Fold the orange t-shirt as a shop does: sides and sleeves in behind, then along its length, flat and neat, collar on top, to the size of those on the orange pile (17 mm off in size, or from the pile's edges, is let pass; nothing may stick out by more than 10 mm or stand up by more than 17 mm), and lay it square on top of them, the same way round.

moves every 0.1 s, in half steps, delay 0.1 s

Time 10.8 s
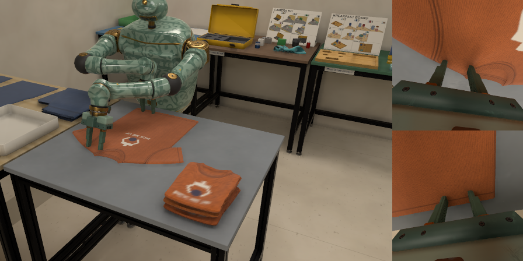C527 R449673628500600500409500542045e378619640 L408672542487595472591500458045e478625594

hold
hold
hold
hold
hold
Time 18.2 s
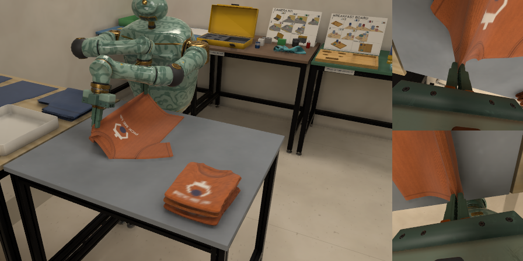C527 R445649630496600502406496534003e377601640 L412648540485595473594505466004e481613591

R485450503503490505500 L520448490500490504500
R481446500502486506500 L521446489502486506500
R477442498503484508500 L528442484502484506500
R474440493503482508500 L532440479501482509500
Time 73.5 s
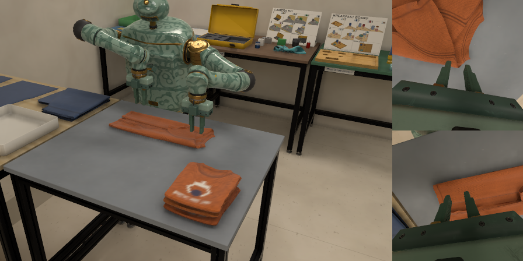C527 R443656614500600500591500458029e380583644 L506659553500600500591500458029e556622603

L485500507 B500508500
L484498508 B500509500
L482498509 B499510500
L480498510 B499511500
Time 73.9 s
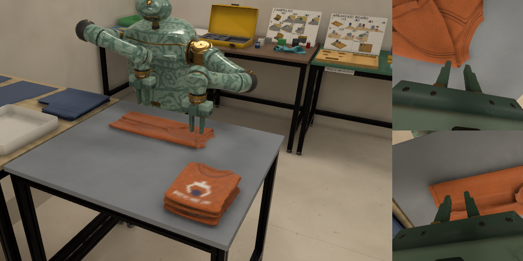C527 R447656612500600500591500458029e383583642 L506659553501600500591499458029e558622600

L479498511 B500511500
L478500510 B500512500
L474500512 B500513500
L477500512 B500513500
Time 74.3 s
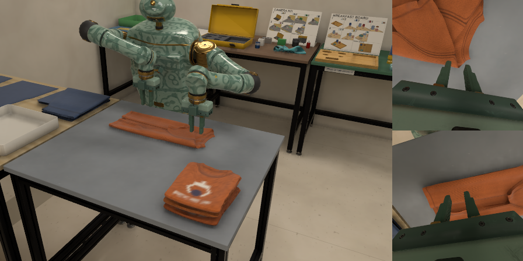C527 R451656610500600500591500458029e388583640 L506659553501600500591499458029e561622597

L474498512 B500514500
L473498513 B500515500
L473498513 B499515500
L473498513 B499515500
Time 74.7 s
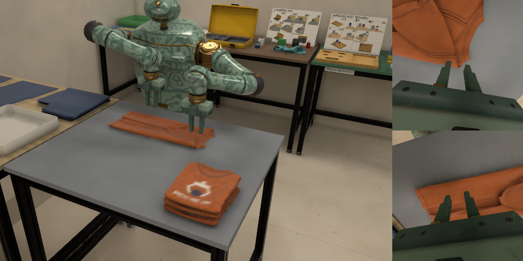C527 R457656608500600500591500458029e394583638 L506659553501600500591499458029e564622593

L469498515 B500516500
L470500512 B500517500
L470500512 B500517500
L469498515 B500517500
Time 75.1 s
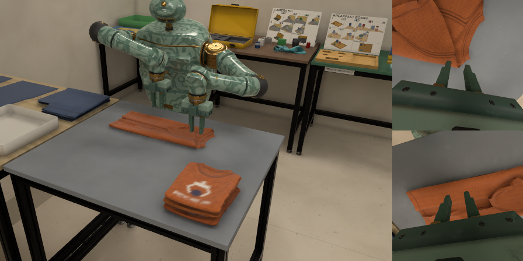C527 R464656605500600500591500458029e400583635 L506659553501600500591499458029e567622588

L469498515 B499516500
L469500515 B499516500
L469498515 B500517500
L470498512 B500517500
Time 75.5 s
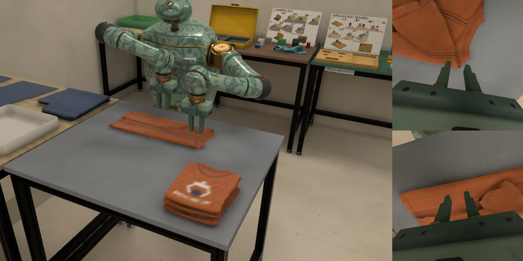C527 R471656602500600500591500458029e407583632 L506659554501600500591499458029e569622583

L468500513 B499517501
L469498515 B499517501
L472498516 B500516500
L471500514 B500516500
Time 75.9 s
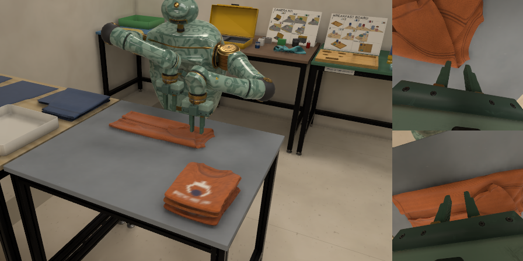C527 R478656599500600500591500458029e414583629 L506659553501600500591499458029e572622578

L470500512 B500515500
L473498513 B500515500
L473498513 B500515500
L474498512 B499514500
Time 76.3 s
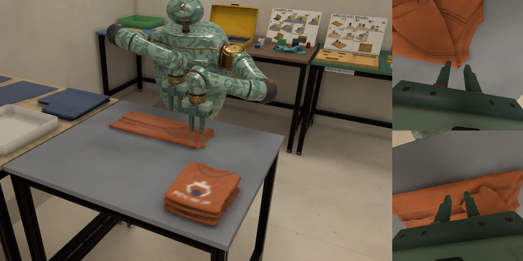C527 R484656596500600500591500458029e420583626 L506659553501600500591499458029e573622573

L476498511 B499514500
L477498512 B500513500
L478500510 B500512500
L478500510 B500511500
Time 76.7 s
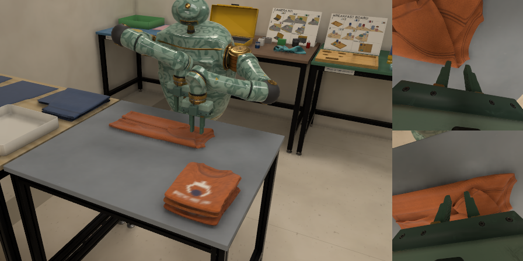C527 R490656594500600500591500458029e426583624 L506659553501600500591499458029e574622570

L480498510 B500511500
L482498509 B500510500
L485498507 B500509500
L485498507 B500508500
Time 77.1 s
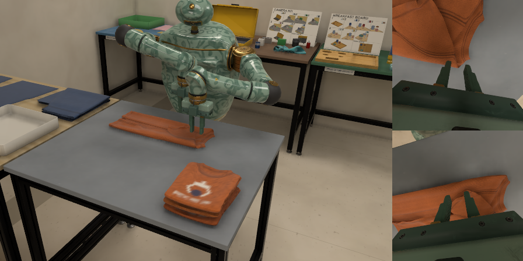C527 R494656592500600500591500458029e430583622 L506659553501600500591499458029e575621567

L488498508 B500507500
L488498508 B499506500
L490500507e490508499 B499505500
L493500504 B500504500
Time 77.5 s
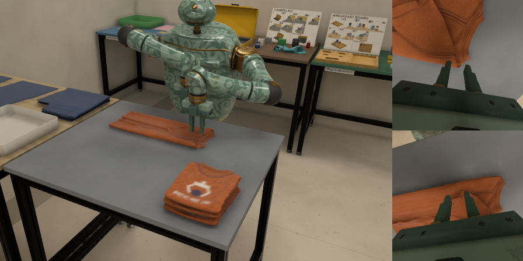C527 R497656591500600500591500458029e434583620 L506659554501600500591499458029e575622565

L494500502 B500503500
B500502500
hold
L499498503
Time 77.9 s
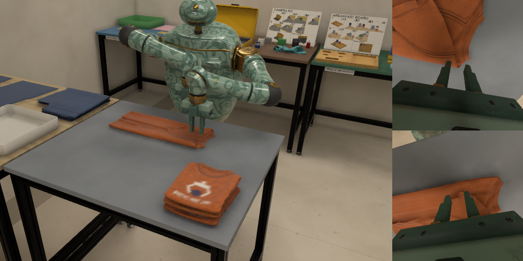C527 R498656590500600500591500458029e435583620 L506659553501600500591499458029e575622564

hold
hold
R503498501
R511500495 L500500500
R523502488501500502500 L500502500
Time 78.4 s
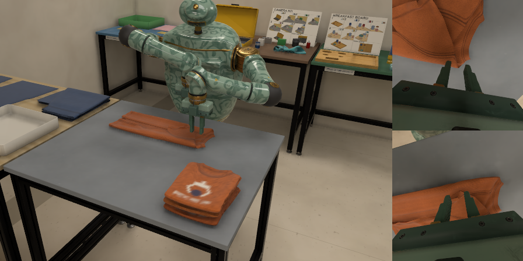C527 R498656590500600500591500458029e435583620 L506659553501600500591499458029e575622564

R534502483 L500506500501500502500
R540504481499500503500 L500506500
R542506480500500504500 L500506500499500503500
R541508478 L500508500500500504500
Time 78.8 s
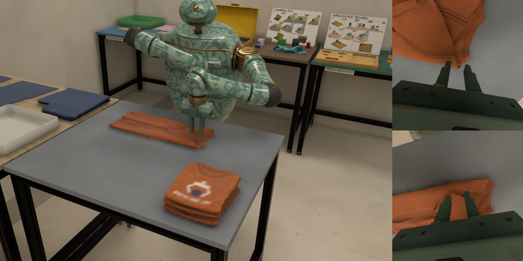C527 R504657587498600501591502458029e443584618 L506660553500600500591500458029e575623564

R539512479500500504500 L499508498
R536512482 L499508498501500502500
R532512487 L498508501502500503500
R525514491500500500500 L499508498
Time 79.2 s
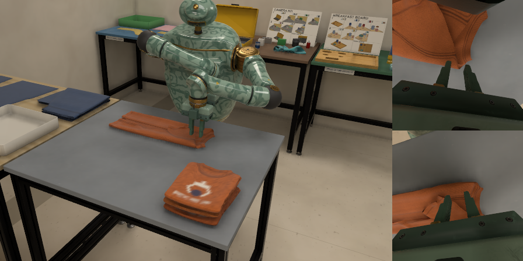C527 R513659582495600502591505458029e455587616 L506662553498600501591502458029e576625565

R519516493e518524495 L499508498499500503500
R516516495e510530493 L498508501
R512514497e505534492 L500506500501500502500
R508510497e500534493
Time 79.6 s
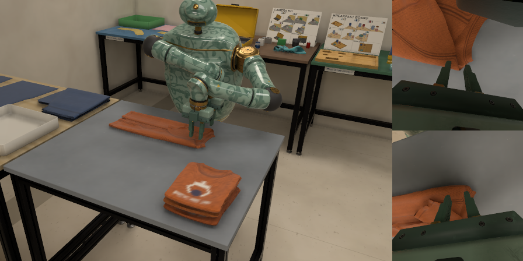C527 R517663580495600503590506458029e460592615 L505664552496600502591504458029e576628566

R503506498e497526495 L500500500
Re497508499
hold
hold
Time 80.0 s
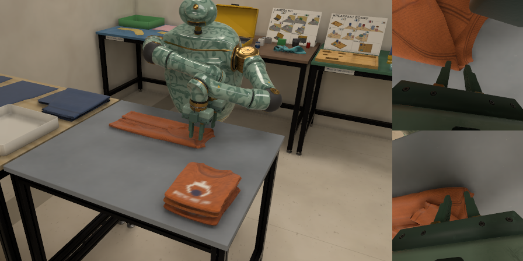C527 R518665579495600503590505458029e460597614 L505665552495600502591505458029e577628566

R501502497496498500500 L500504500500500500503
R497504492492498503500e501508497 L501508497
R497506492492500503500e498516497 L501508497
R500508493492500503500e501516497 L502510499
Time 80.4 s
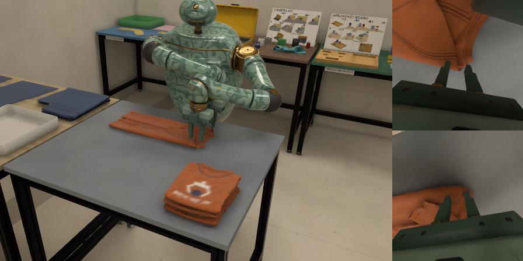C527 R518665578494600499591505458029e459599614 L505666552495600502591505458032e577629566

R500510496492500503500e501512497 L502510499498500501500
R500510500493500504500e497512499 L502512499
R498510501 L501512502
R500512500 L501512502
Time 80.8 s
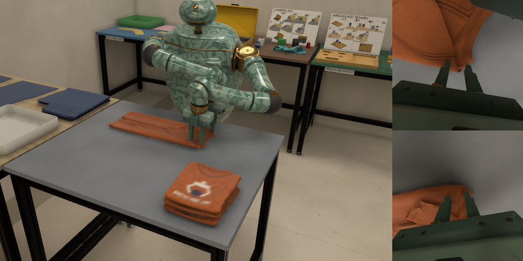C527 R518668577492600494591505458029e459601613 L505668551495600502591505458032e577631566

R500512500 L501510502
R501510502 L498508501
R501506502 L498504501
hold
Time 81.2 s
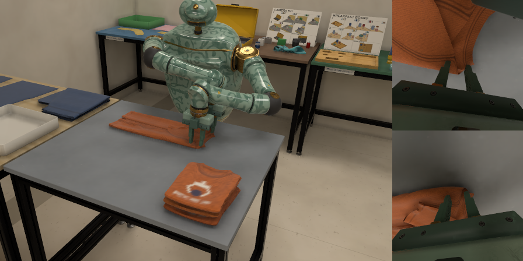C527 R518670577491599494591505458029e460603613 L505671551495600502591505458032e577633567

hold
L501500502
R498502501 L501504502
R498506501 L501506502
R500510500 L500508500
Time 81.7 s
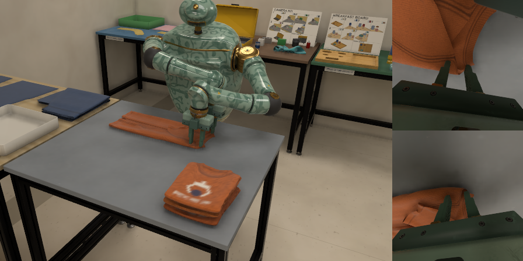C527 R518671577491599494591505458029e460603613 L506671551495600502591505458032e577633567

R500510500 L500508500
R500508500e497514499 L501508502
R500498500e500500500 L500498500
Re500496500 L500498500
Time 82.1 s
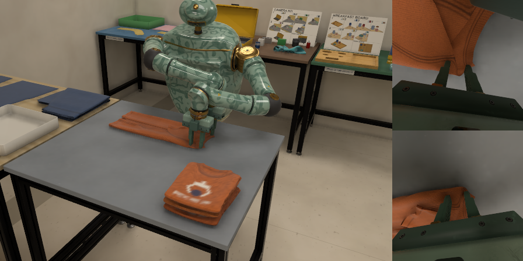C527 R518673577491599494591505458029e460605613 L505673551495600502591506458032e577634568

R501500502
hold
hold
hold
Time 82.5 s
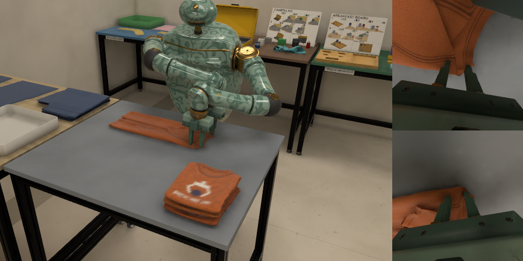C527 R518673577491599494591505458029e460605613 L505673551495600502591505458032e577634567

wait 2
R500502500 L501502502
R500504500 L501504502
R501504502
L500504500
hold
R500504500 L501504502
R500506500501500497494 L501504502502500499493
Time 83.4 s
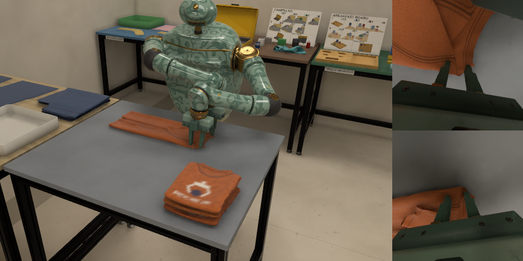C527 R518673577491599494591505458029e460605613 L505673551495600502591506458032e577634568

hold
R501504502 L502506499
hold
R500504500500498500496 L502504499499500498496
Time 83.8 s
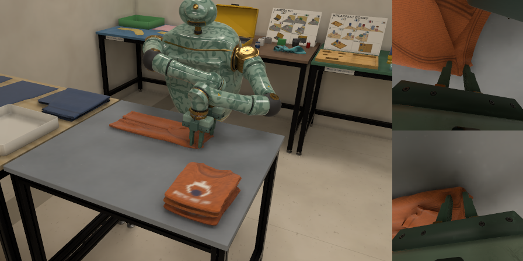C527 R518673577492600494591505458023e459605613 L505673551495600502591506458026e577634568

hold
R500504500500500500496 L503506501500498500495
hold
R502506499500500500495 L502504499501500497495
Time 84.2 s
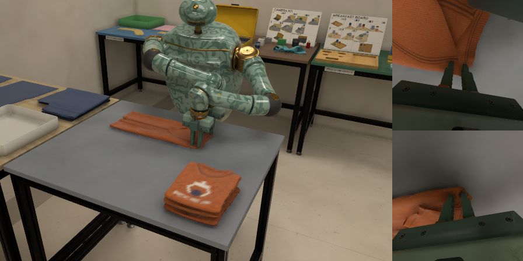C527 R518673577492600494591505458016e459605613 L505673551494600502591506459018e577634568

hold
R502504499500500500496 L502506499500500500495
L502506499500500500500
R500504500500500500497 L503506501499500498497
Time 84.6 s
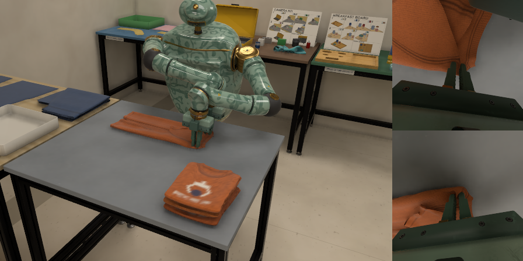C527 R518673577492600495591505458008e460605613 L505673551494600502591506458009e577634568

R500506500
L502504499502500499495
R500504500 L502504499502500499500
L502506499
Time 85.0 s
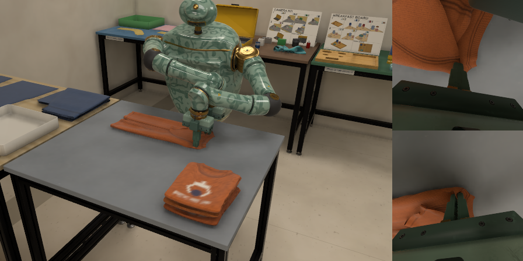C527 R518673577492600495591505458003e460605613 L505673551495600502591506458000e577634568

hold
hold
hold
hold
R500506500
hold
hold
R500504500
hold
hold
R500506500 L500504500
hold
hold
R500504500 L502506499
hold
hold
R500506500
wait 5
R500504500
hold
R500506500
hold
hold
hold
hold
R500504500
hold
hold
R500506500
hold
hold
hold
hold
R500504500
hold
hold
R500506500
hold
hold
hold
hold
R500504500
hold
hold
R500506500
hold
hold
Re494522499 L500492500
L500484500499500498514
